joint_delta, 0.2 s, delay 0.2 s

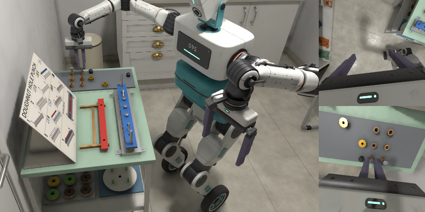R joints 115 77 -122 87 -84 83 -55, 429 -517 57, 0 0 -100, 89 -45 0, 17. L joints 148 59 -130 80 114 -108 14, 430 449 300, 0 0 -100, 0 -100 0, 128. Torso joints 298. Base. Camera 998 816 972, -50 -59 -64, -79 61 6

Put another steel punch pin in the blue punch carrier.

R522501520503502541504496 B500500500
